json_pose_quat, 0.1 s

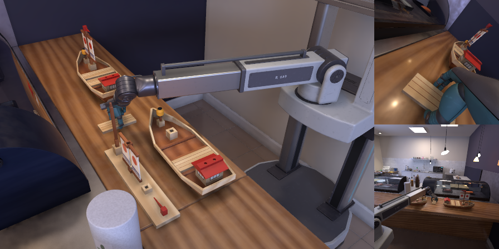R 764 -394 18, 0 0 -100, -5 -100 0, 55, tips 15 11 122, 24 82 123, 6 81 123, -8 32 78, -18 32 70. Base. Camera 1161 624 787, -47 -65 -60, -81 59 0
{"arm": {"position": [0.764, -0.394, 0.018], "rotation": [0.001, -1.000, 0.025, -0.001], "gripper": 0.055, "thumb": [0.015, 0.011, 0.122], "index": [0.024, 0.082, 0.123], "middle": [0.006, 0.081, 0.123], "ring": [-0.008, 0.032, 0.078], "little": [-0.018, 0.032, 0.070]}, "base": [0.000, 0.000, 0.000]}

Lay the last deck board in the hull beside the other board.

{"arm": {"gripper": 0.037, "thumb": [0.016, 0.024, 0.120], "index": [0.023, 0.074, 0.123], "middle": [0.006, 0.072, 0.121], "ring": [-0.008, 0.031, 0.075], "little": [-0.017, 0.031, 0.066]}}
